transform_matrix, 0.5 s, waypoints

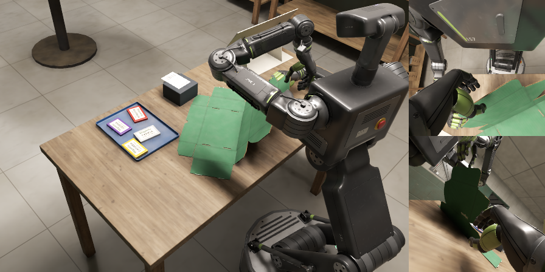R 446 -96 874, -11 80 -59, -9 58 81, 30, tips 15 24 125, 21 69 126, 4 69 125, -12 70 121, -28 72 109. L 262 19 1081, 27 29 -92, 63 67 39, 41, tips 15 -19 125, 21 -75 125, 4 -74 125, -13 -75 122, -27 -77 109. Base. Camera -546 963 1921, 60 -41 -69, -53 -85 5
right matrix: -0.990 -0.085 -0.112 0.446 -0.141 0.583 0.800 -0.096 -0.003 0.808 -0.589 0.874; gripper: 0.030; thumb: 0.015 0.024 0.125; index: 0.021 0.069 0.126; middle: 0.004 0.069 0.125; ring: -0.012 0.070 0.121; little: -0.028 0.072 0.109
left matrix: -0.729 0.629 0.271 0.262 0.685 0.670 0.286 0.019 -0.002 0.394 -0.919 1.081; gripper: 0.041; thumb: 0.015 -0.019 0.125; index: 0.021 -0.075 0.125; middle: 0.004 -0.074 0.125; ring: -0.013 -0.075 0.122; little: -0.027 -0.077 0.109
base: 0.000 0.000 0.000

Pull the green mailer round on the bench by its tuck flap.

right matrix: -0.990 -0.086 -0.112 0.446 -0.141 0.584 0.800 -0.096 -0.004 0.807 -0.590 0.874; thumb: 0.015 0.024 0.124; little: -0.028 0.071 0.109
left matrix: -0.729 0.629 0.271 0.275 0.685 0.670 0.287 0.030 -0.001 0.395 -0.919 1.045; ring: -0.012 -0.074 0.122
